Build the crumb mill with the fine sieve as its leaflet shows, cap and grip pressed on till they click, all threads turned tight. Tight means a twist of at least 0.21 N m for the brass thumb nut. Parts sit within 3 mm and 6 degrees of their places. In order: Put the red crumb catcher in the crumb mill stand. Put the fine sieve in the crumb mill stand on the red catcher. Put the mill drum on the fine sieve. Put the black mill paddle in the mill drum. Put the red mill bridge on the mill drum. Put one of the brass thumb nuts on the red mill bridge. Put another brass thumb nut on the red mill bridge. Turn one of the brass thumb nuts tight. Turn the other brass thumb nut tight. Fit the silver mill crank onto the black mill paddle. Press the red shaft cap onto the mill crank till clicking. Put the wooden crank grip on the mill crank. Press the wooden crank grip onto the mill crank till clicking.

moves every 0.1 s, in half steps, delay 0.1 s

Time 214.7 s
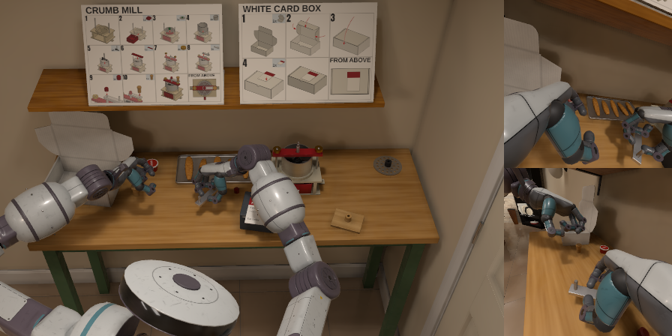C544 R461849578471591471423496564007t524537633i527574636m509556578e545843484 L417833580569571514520500402022t524472633i525412635m509446593e303806466

R490502493499462498500
R490502493499464498500e466452525
R490504493498462501500e475438523
R492504493498462501500e469434523
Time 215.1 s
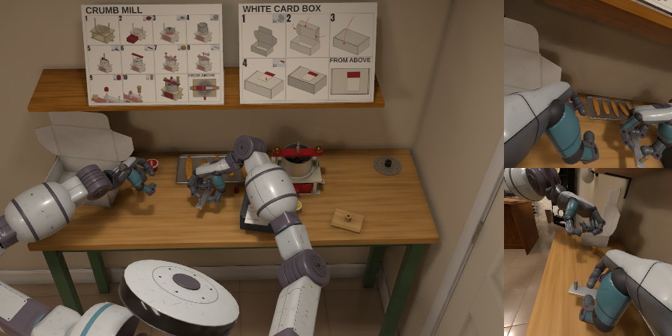C544 R459850576481591464408496539007t524537633i527574636m509556578e537835489 L416833580569571514520500402022t524472633i525412635m509446593e303806466

R492506493500464500500e461438521
R492512493499464498500e451442518
R490520493499464498500e440446517
R491534494500470500500e444466512
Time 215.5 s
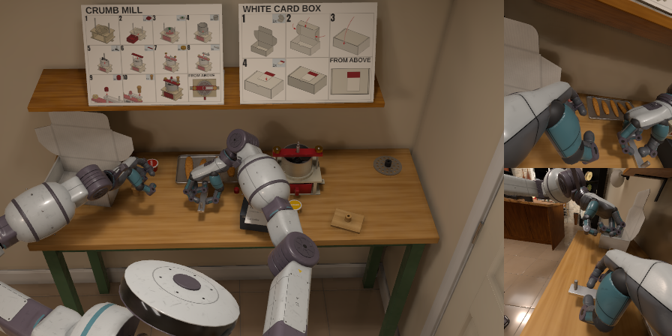C544 R458852574491591460401496512007t524537633i527574636m509556578e529822494 L417833580569571514520500402022t524472633i525412635m509446593e303806466

R495544496500478500500e453482507
R499550498e472498503
R500542500e491504502
R500524500e500502500
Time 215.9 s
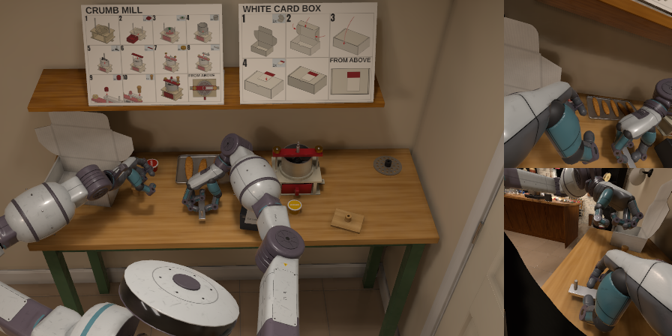C544 R457862573496591459400496499007t524537633i527574636m509556578e519818495 L416833580569571514520500402022t524472633i525412635m509446593e303806466

R500508500
hold
hold
hold
R500502500
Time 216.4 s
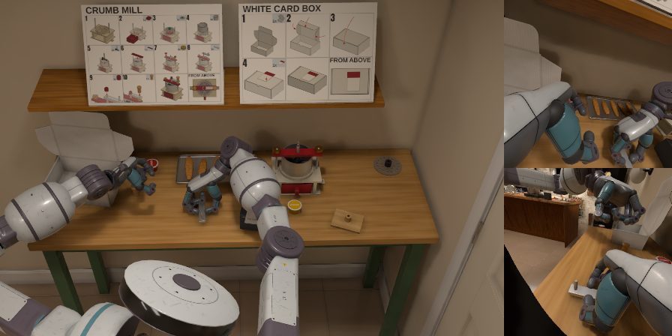C544 R457864573497591459400496499007t524537633i527574636m509556578e519818495 L416833580569571514520500402022t524472633i525412635m509446593e303806466

R500506500
R500508500e500494500
R500506500e501490502
R500504500e501492502
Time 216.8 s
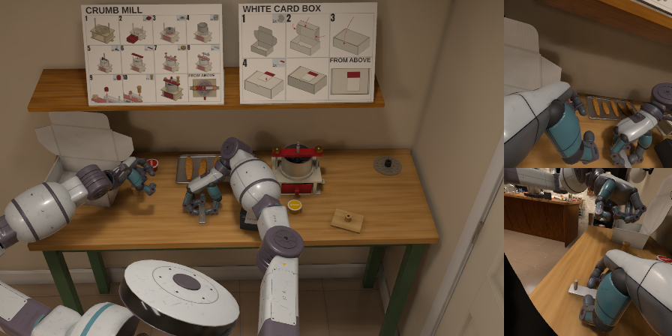C544 R457865573497591459400496499007t524537633i527574636m509556578e519818495 L417833580569571514520500402022t524472633i525412635m509446593e303806466

R500508500e501498502
R500500500
hold
hold
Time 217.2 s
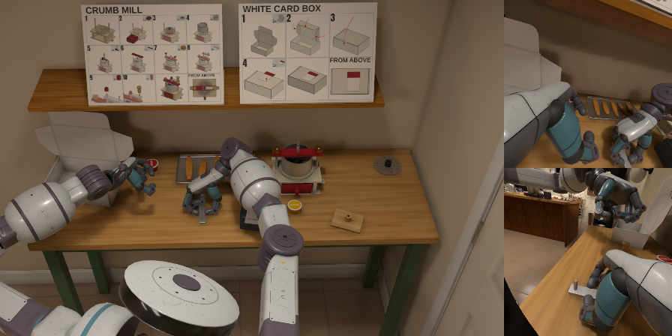C544 R456865573497591459400496499007t525537633i527574636m509556578e520816495 L416833580569571514520500402022t524472633i525412635m509446593e303806466

hold
hold
hold
Rt502510496i501490495
Rt501504499i501496498
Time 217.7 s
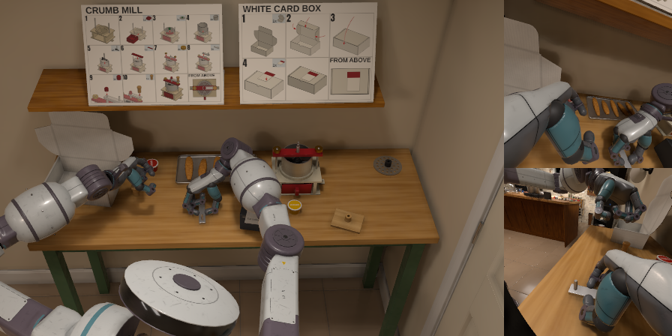C544 R456866573497591459400496499007t525537633i527574636m509556578e520817495 L417833580569571514520500402022t524472633i525412635m509446593e303806466

Rt500499500i501500500
Ri500501500
Rt500499500
Rt500499500i500501500
Rt500497500i500502500
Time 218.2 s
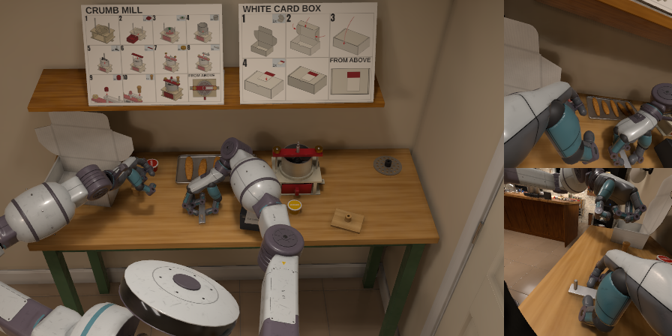C544 R456865573497591459400496499010t525536633i527575636m509556578e520816495 L417833580569571514520500402022t524472633i525412635m509446593e303806466

Rt500494500i500508499m500499503
Rt500491500i498512499m500498508
Rm500498509
Rm500499509
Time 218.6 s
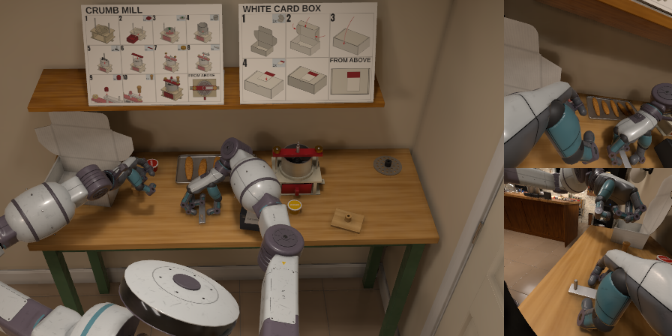C544 R456865573497591459400496499021t525528633i526584635m509554583e520817495 L417833580569571514520500402022t524472633i525412635m509446593e303806466

Rt499498500m500500507
hold
Rm500501503
hold
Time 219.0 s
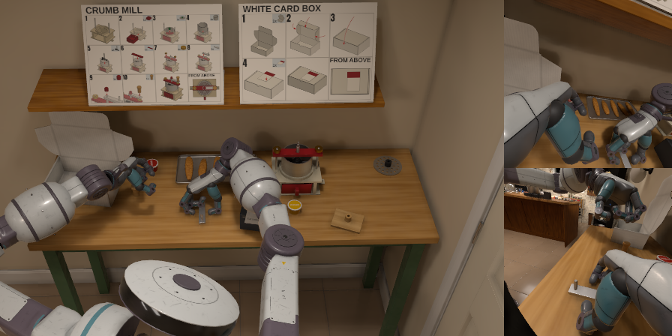C544 R456865573497591459400496499025t524526633i525588635m509554592e520816495 L417833580569571514520500402022t524472633i525412635m509446593e303806466

hold
R502480506t499500501 L506504501501508502500
R502460513t499501501 L513506500502516503500
R507448512500504500500t500502500 L520510500504524505500
R515446506500510500500t501502500e535474497 L524512502505532506500
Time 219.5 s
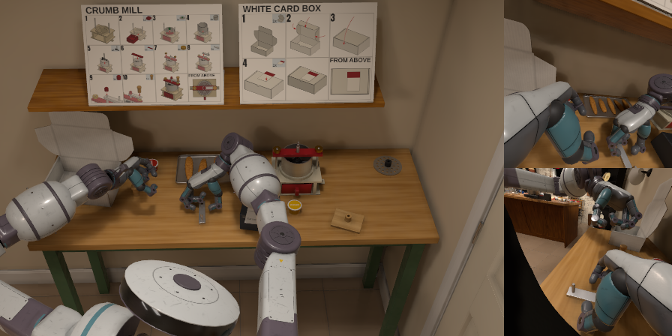C544 R457860575496591459400496500025t523526634i525588635m509555593e517814496 L418834580569572510512501401022t524472633i525412635m509446593e303806467

R537446503500520500500t501502500e586474491 L528514501506536505500
R553448501498530501500e619480482 L530512500506536505500
R560456500495536504500t500501500e621492475 L532514499505538506500
R560464500496538505500e617498470 L530512500505538506500
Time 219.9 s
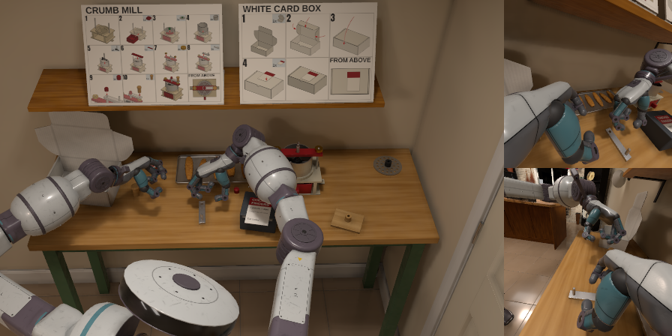C544 R465848575490591459401496517023t524528634i525588635m509555593e532808494 L425837579566575495486506401022t524472633i525412635m509446593e306808472

R561468502496538505500e609498466 L528514501506536505500
R563472501495536504500e599500462 L528514501506536505500
R564476500496536505500e596500459 L528512501505538506500
R566482501495538506500e592500457 L530512500505538506500
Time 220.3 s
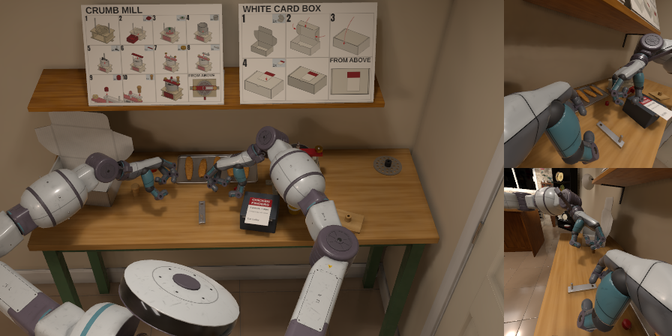C544 R477841576477589462410495543022t524529634i525588635m509555593e555807487 L430840579559579480459508409022t524472633i525412635m509446593e312811480

R567486500495538506500e587498456 L530514500506536505500
R566490498496536505500 L530514500506536505500
R566492498496536505500 L530512500505536506500
R567496500496536505500 L532514499506536508500
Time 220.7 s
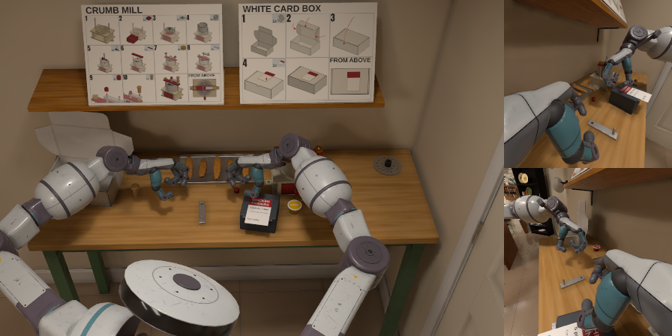C544 R491838576463587467425493566022t524529634i525588635m509555593e574807478 L437843579548582469435510425022t524472633i525412635m509446593e320815490

R567496500496536505500 L533514501508536507500
R566494498498536507500e567490446 L532514499506538505500
R566494498498536507500 L530512500505538506500
R566494498498536507500 L529514499506536508500e556504546
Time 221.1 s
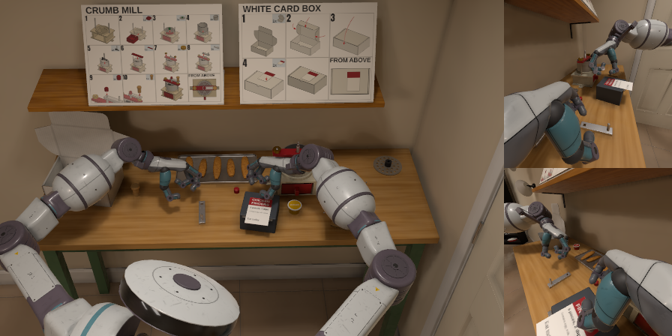C544 R506837576452584477447493584022t524529634i525588635m509555593e589806466 L443847578534586462416510446022t524472633i525412635m509446593e330819500

R564496500498536507500 L532514499508536507500e557502543
R566494498498536507500 L532516499508536507500e558502542
R566494498498536507500 L530518497505536506500
R566496498496536505500 L528522497505534506500
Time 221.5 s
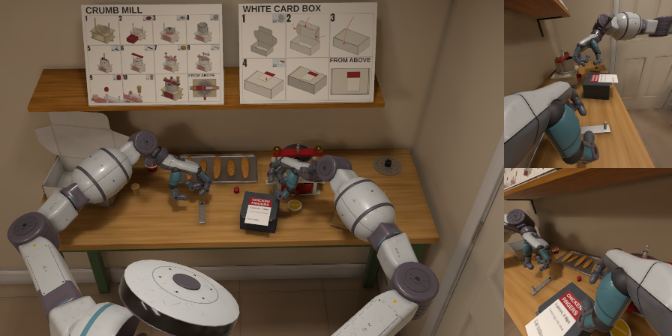C544 R520835577442581489472493596022t524529634i525588635m509555593e601804454 L449850578519589459404508472022t524472633i525412635m509446593e343820509

R564496500496536505500 L523524498504526505500
R563496501499536506500e535476449 L515520496502518503500
R563496501499536506500e530470453 L506512498501510502500
R564496502498536507500e525472459
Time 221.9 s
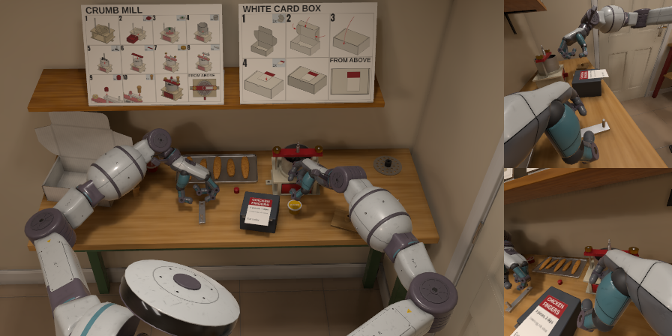C544 R534834577438578504499494600022t524529634i525588635m509555593e609800443 L453855577509591459401505489022t524472633i525412635m509446593e352822514

R564496505498536507500e519472466
R564502505499534506500e518476467
R563498508499536506500e515474469
R565500507498536507500e511472474
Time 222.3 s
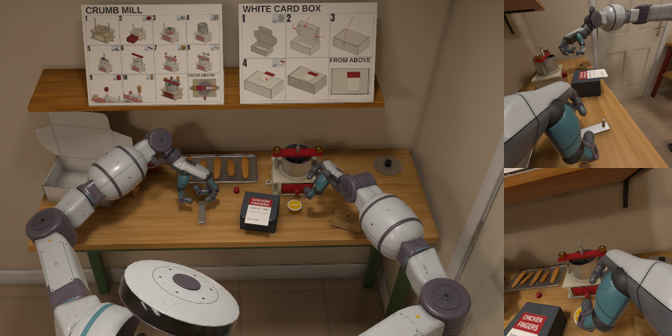C544 R548834579436575520526496597022t524529634i525588635m509555593e614794435 L453855577509591459401505490022t524472633i525412635m509446593e353822515

R560498508500536507500
R558500507499534506500
R546500506498526504500
R531500505500518503500
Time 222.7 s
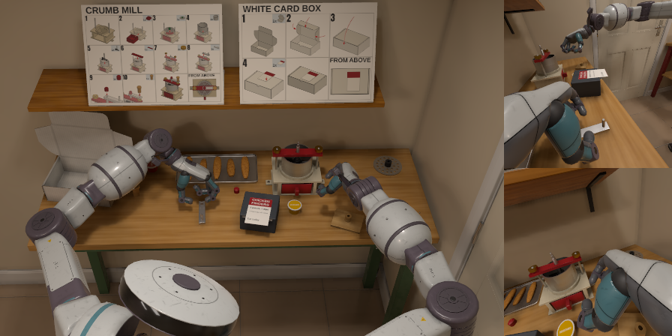C544 R561833581439571535549499587022t524529634i525588635m509555593e616790430 L453855577509591459401505490022t524472633i525412635m509446593e353822515

R514500502501510502500
hold
hold
hold
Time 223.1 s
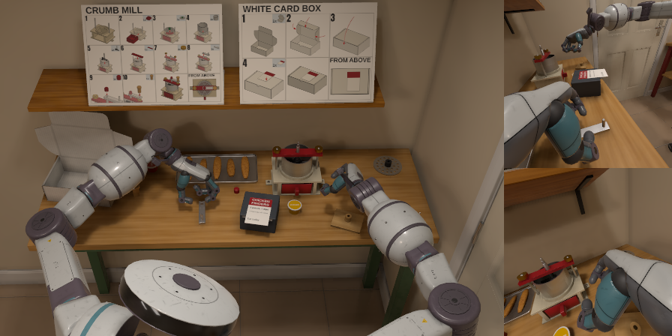C544 R564833581440570539555500584022t524529634i525588635m509555593e617790428 L453855577509591459401505490022t524472633i525412635m509446593e353822515

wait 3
L506518498503502500500
L512534496504502502500
R501502502 L510544493
L506542491
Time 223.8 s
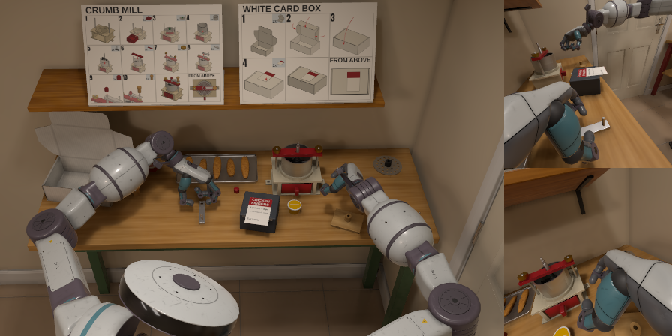C544 R563833581441570539555500584022t524529634i525588635m509555593e617790428 L454859577508591460401505491022t524472633i525412635m509446593e354824515

L503534490e495510496
L501524492e492502496
L499512496
hold
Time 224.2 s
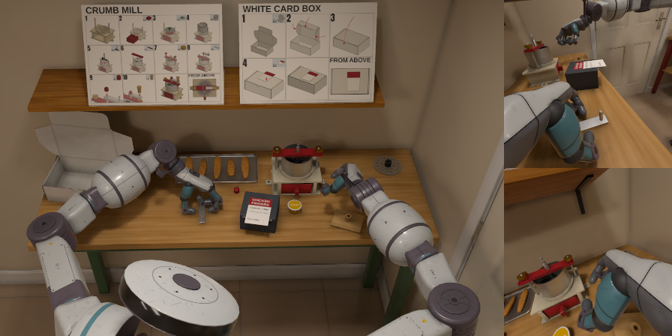C544 R564833582441570539555500584022t524529634i525588635m509555593e617790429 L455866575508591460401504491022t524472633i525412635m509446593e353826514

hold
L500502500
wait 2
Lt500497500i500503500
Lt500495500i500504500
Li500504500
Li500504500
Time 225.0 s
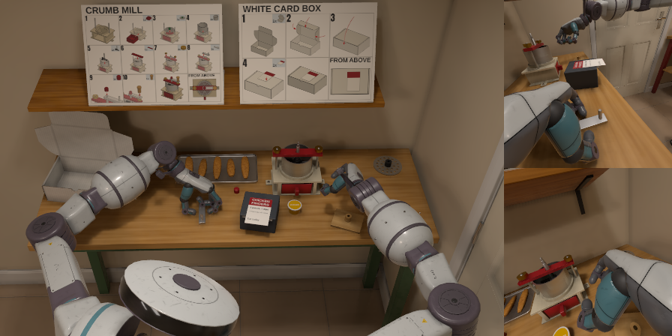C544 R564833582441570539555500584022t524529634i525588635m509555593e617790429 L455867575508591460401504491019t525470633i525414635m509446593e352826514

Li500504500
Lt499499500i500504500
Lt499498500i500504500
Lt499497500i500504500
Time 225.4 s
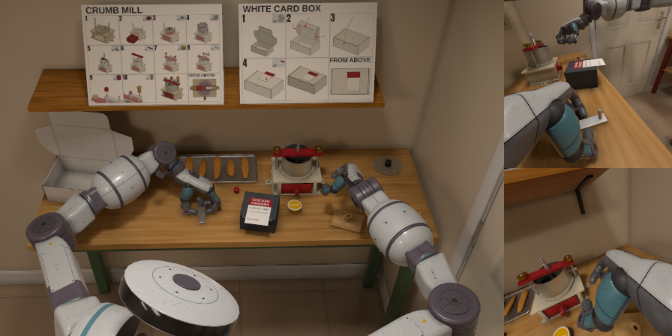C544 R564833581441570539555500584022t524529634i525588635m509555593e617790429 L455867575508591460401504491014t525466633i526419635m509446593e352826514

Lt500497500i501504500
Lt500497500i501504500
Lt500497500i501504500
Lt500500501i500499500
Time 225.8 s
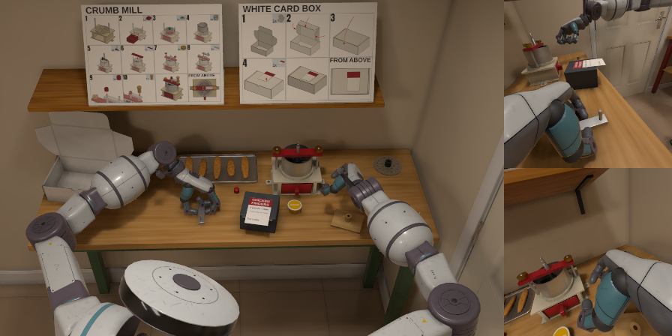C544 R564833582441570539555500584022t524529634i525588635m509555593e617790429 L455867575508591460401504491008t524463633i527424635m509446593e352826514

Lt500498499i500503499m500500499
Lt501494497i501507497m500501496
L500504500t501491495i502510495
L500502500t500493497i501507496m500500496
Lt500492498i501508497m500500496
Lt500493498i501507498m500500496
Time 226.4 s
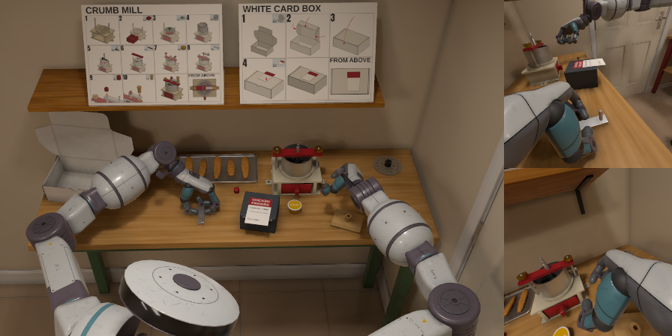C544 R564833581441570539555500584022t524529634i525588635m509555593e617790429 L455867575508591460401504491006t525462632i527425634m509447589e352826514

L500502500t500494498i501506498m500500496
L500504500t500493498i501507497m500500496
Lt500492497i501508496m500500496
Lt501491497i502509496m500500496
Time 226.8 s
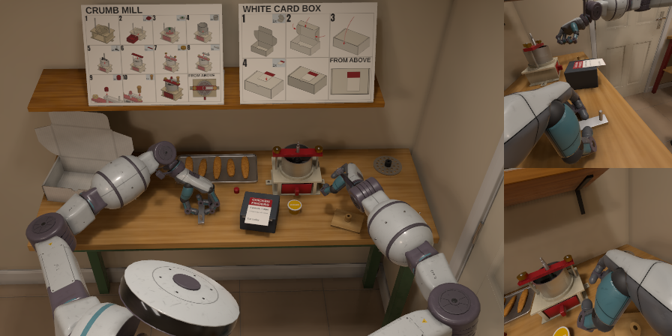C544 R564833581441570539555500584022t524529634i525588635m509555593e617790429 L455867575508591460401504491006t524462633i527425635m509446584e352826514

Lt501490496i502510495m500499497
Lt501489496m500499498
Lm500498498
L500494500
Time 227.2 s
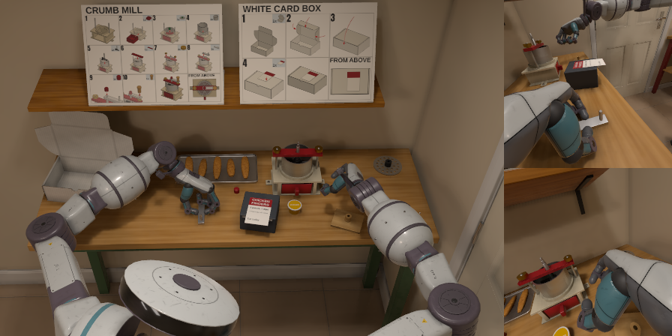C544 R564833581441570539555500584022t524529634i525588635m509555593e617790429 L455867575508591460401504491006t525462633i527425635m509445580e352826514

L500480500
L510460503500496500500t501491497i501509496
L524440505500486500500t501495498i501506498
L543430508500476500500i501505498
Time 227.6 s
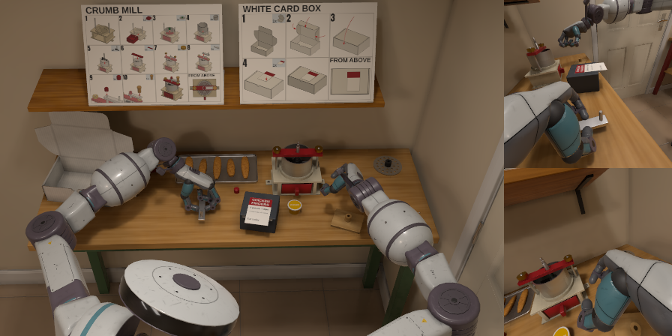C544 R564833582441570539555500584022t524529634i525588635m509555593e617790429 L457861575509591460401504488007t524462633i527425635m509444579e352825514

L558434512500468500500t501494498i501507497e507468510
L565446514500464500500t501493497e506470508
L568452514502462499500t501492497i501509496e509476508
L568456514502462499500t501490496i502510495e512476509
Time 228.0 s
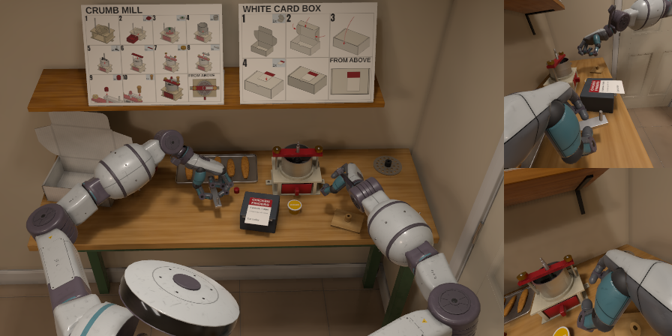C544 R564833581441570539555500584022t524529634i525588635m509555593e617790429 L470848578517591463407504465007t524462633i527425635m509444579e354819516

L571458515502460499500t501489496i502511495e516472511
L573462515503460498500e520470513
L575464514503460498500e526470515
L576464516502460499500e532468516
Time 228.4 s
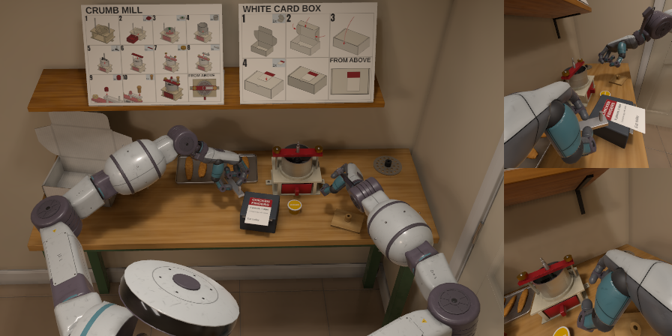C544 R564833582441570539555500584022t524529634i525588635m509555593e617790429 L486839582528591470421504439007t524462633i527425636m509444579e358813519

L579464519502462499500e541464519
L578464522503462500500
L579464523503460500500
L581462525504460499500
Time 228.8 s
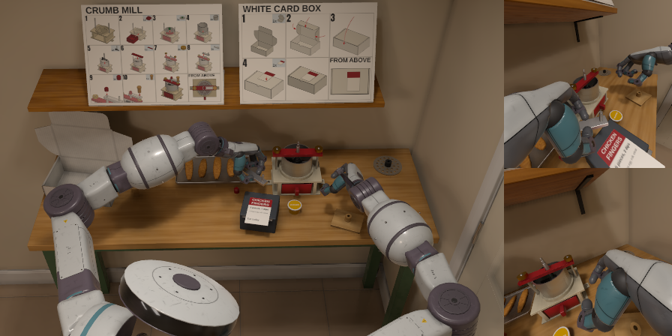C544 R564833582441570539555500584022t524529634i525588635m509555593e617790429 L503831587535591479441504419007t524462633i527425636m509444579e368805523

L582462527504460499500
L583462531503460500500e584460520
L584464533503460500500e592456517
L585466537503460500500e598460512
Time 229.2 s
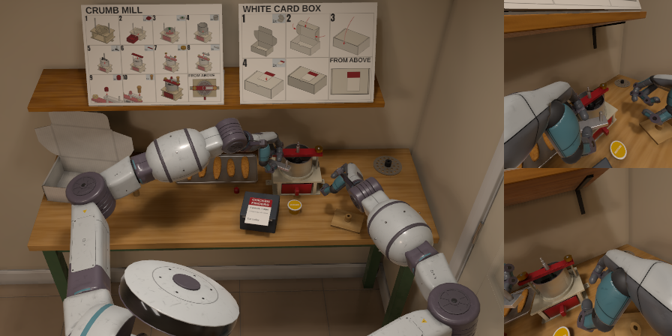C544 R564833582441570539555500584022t524529634i525588635m509555593e617790429 L521822593540591490467504406007t524462633i527425636m509444579e384797528

L587470543504460499500e612466510
L585476554503464500500e620470504
L582486567501468502500e630476498
L566492566501474502500e617482493
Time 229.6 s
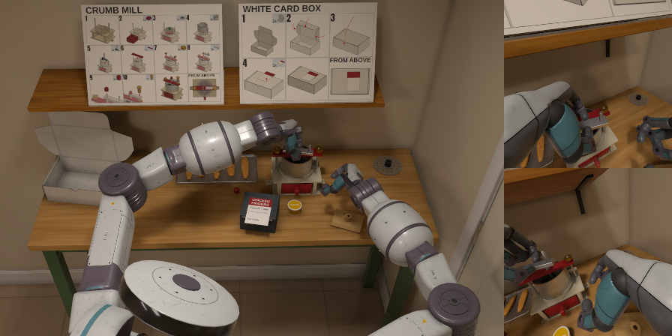C544 R564833581441570539555500584022t524529634i525588635m509555593e617790429 L539816604541591501493504400007t524462633i527425636m509444579e408790530

L545500554501480502500e587492490
L523502535500488500500e551498492
L506502515
L498500504503498500500
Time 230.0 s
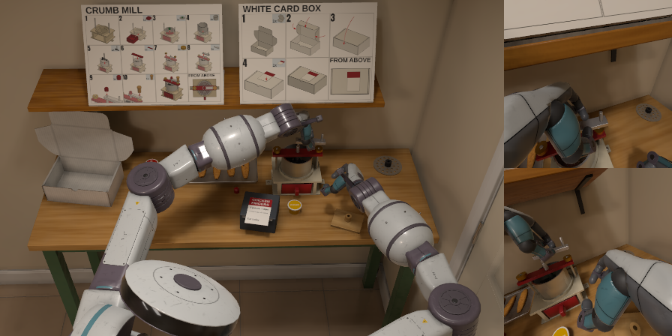C544 R564833582441570539555500584022t524529634i525588635m509555593e617790429 L548816614540591505504503400007t524462633i527425636m509444579e428788528

hold
hold
hold
hold
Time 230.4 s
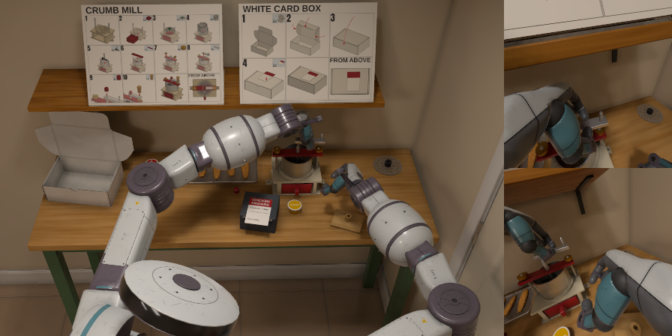C544 R564833582441570539555500584022t524529634i525588635m509555593e617790429 L547816614540592506505504400007t524462633i527425636m509444579e428787528

hold
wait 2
L501500502
hold
L500498500
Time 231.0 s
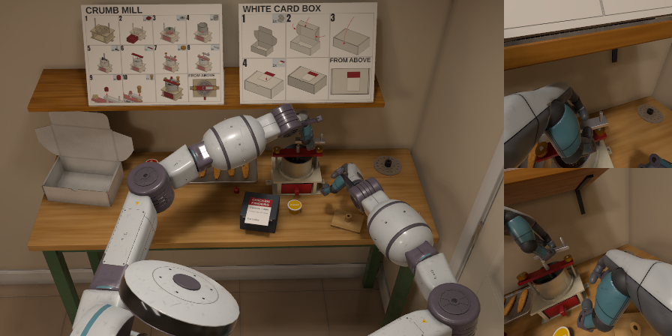C544 R564833582441570539555500584022t524529634i525588635m509555593e617790429 L548816615540592506505504400007t524462633i527425636m509444579e428788528

hold
hold
hold
L498502501502498499500
L497504502504496495500
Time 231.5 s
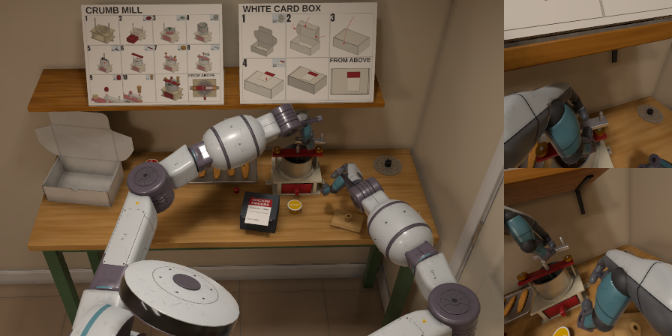C544 R564833582441570539555500584022t524529634i525588635m509555593e617790429 L547816615540592506505504400007t524462633i527425636m509444579e428787528

L497506502504494495500
L496508501
L500510500
L500510500
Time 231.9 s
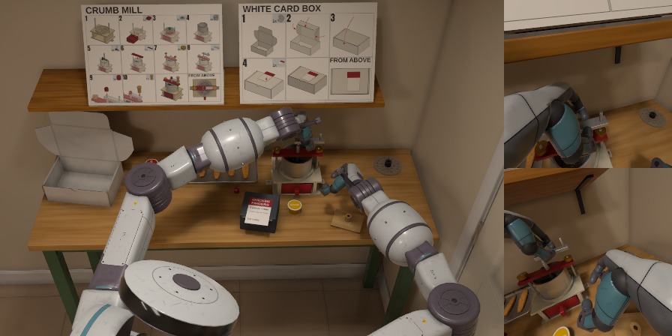C544 R564833582441570539555500584022t524529634i525588635m509555593e617790429 L547817615542590509508506401007t524462633i527425636m509444579e426789528

L502510499
L500508500
L500508500
L500508500
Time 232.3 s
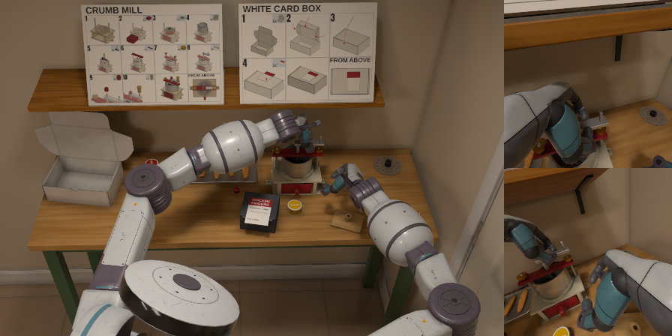C544 R564833582441570539555500584022t524529634i525588635m509555593e617790429 L547819615542590509508506401007t524462633i527425636m509444579e426790528

L500510500
L500510500
L500508500
hold
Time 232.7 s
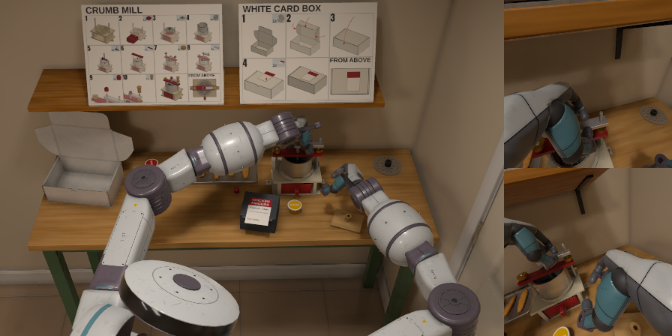C544 R564833582441570539555500584022t524529634i525588635m509555593e617790429 L547821615542590509508506401007t524462633i527425636m509444579e426791529

hold
hold
Lt501495498i501506497
Lt501500500i500501500
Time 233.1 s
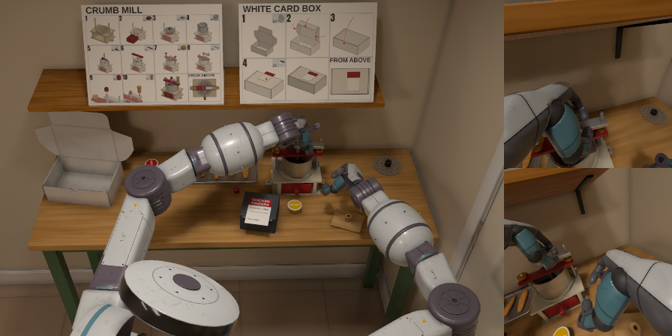C544 R564833582441570539555500584022t524529634i525588635m509555593e617790429 L547822615542590509508506401007t524462633i527425636m509444579e426791529

Lt500501500i500499500
hold
Lt500502500i500498500
Lt500502500i500498500
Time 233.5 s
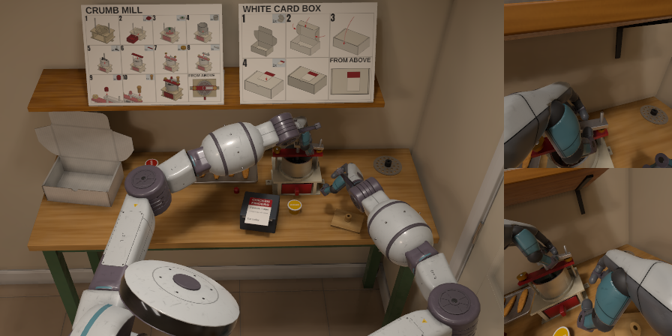C544 R564833582441570539555500584022t524529634i525588635m509555593e617790429 L547822615542590509508506401008t524463633i527425636m509444579e426791529

Lt500505500i499495500m500500501
Lt500508501i499491499m500501506
Lt500508500i499490499m500500507
Lt500504500m500500507
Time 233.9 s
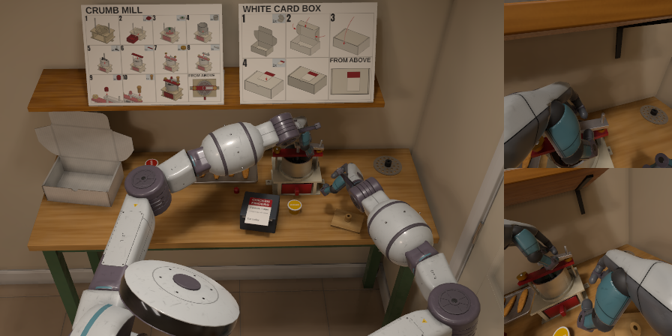C544 R564833582441570539555500584022t524529634i525588635m509555593e617790429 L547822615542590509508506401018t524469634i526418635m509445582e426791529

Lm500500507
Lm500501506
Lm500501506
hold
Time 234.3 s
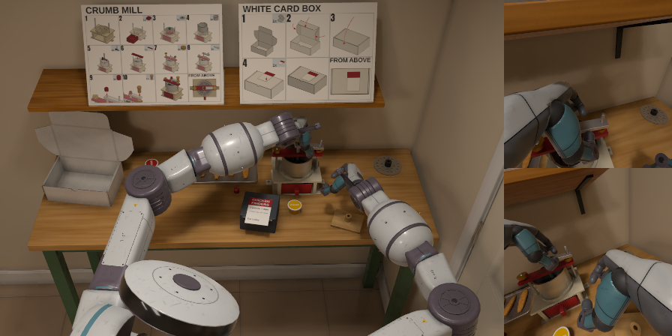C544 R564833582441570539555500584022t524529634i525588635m509555593e617790429 L547822615542590509508506401022t524471633i525413635m509445590e426791529

hold
Rt500501499i500499499 L494482499
Rt500503499i500496499m500500498 L489466498e492478499
Rt500501500i500499500m500499500 L484464495502500499500
